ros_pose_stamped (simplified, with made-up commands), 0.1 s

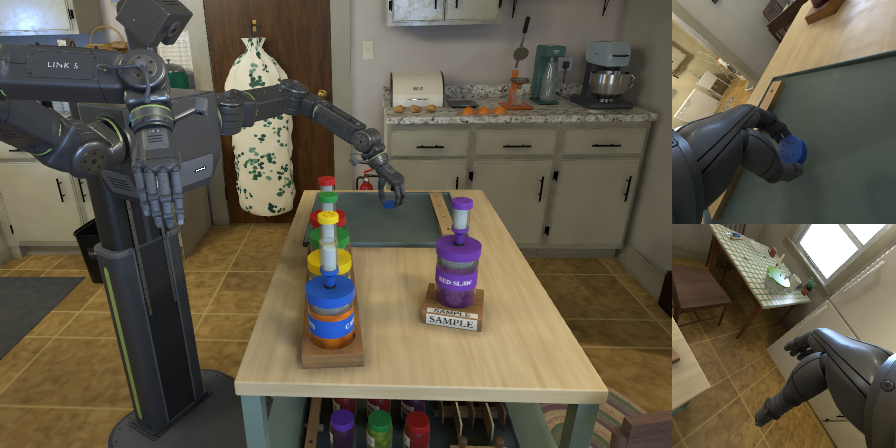R 477 -307 1185, 0 0 -100, 79 -62 0, 81, tips 13 -10 103, 18 89 104, 3 90 105, -11 90 102, -24 88 86. L 426 510 914, 0 1 -100, -99 11 0, 35, tips 13 -15 105, 20 -62 105, 5 -61 105, -8 -34 51, -18 -34 46. Base. Camera 1059 -750 1447, -51 77 -39, 84 54 -2
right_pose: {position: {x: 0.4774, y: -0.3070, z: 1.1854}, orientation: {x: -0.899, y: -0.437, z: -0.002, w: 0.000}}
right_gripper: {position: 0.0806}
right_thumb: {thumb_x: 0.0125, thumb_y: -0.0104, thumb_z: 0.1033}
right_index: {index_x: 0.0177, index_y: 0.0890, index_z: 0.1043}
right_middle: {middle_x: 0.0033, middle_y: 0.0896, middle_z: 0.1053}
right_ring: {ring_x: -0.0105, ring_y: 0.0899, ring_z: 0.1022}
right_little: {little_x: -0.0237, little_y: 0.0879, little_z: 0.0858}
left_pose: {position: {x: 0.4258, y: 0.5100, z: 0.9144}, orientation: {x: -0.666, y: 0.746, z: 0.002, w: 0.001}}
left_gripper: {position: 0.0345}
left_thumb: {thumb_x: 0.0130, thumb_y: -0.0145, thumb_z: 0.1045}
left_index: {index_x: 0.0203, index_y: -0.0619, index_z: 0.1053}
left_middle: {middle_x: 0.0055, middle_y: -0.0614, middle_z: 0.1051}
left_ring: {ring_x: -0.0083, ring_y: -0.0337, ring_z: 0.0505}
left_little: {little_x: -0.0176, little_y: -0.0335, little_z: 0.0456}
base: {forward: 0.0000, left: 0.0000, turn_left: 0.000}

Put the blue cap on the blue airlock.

right_pose: {position: {x: 0.4775, y: -0.3074, z: 1.1852}, orientation: {x: -0.899, y: -0.437, z: -0.002, w: 0.001}}
left_pose: {position: {x: 0.4535, y: 0.4601, z: 0.9551}, orientation: {x: -0.651, y: 0.759, z: 0.002, w: 0.001}}
left_gripper: {position: 0.0198}
left_thumb: {thumb_x: 0.0140, thumb_y: -0.0296, thumb_z: 0.1020}
left_index: {index_x: 0.0194, index_y: -0.0544, index_z: 0.1043}
left_middle: {middle_x: 0.0053, middle_y: -0.0551, middle_z: 0.1031}
left_ring: {ring_x: -0.0083, ring_y: -0.0337, ring_z: 0.0491}
left_little: {little_x: -0.0175, little_y: -0.0334, little_z: 0.0446}
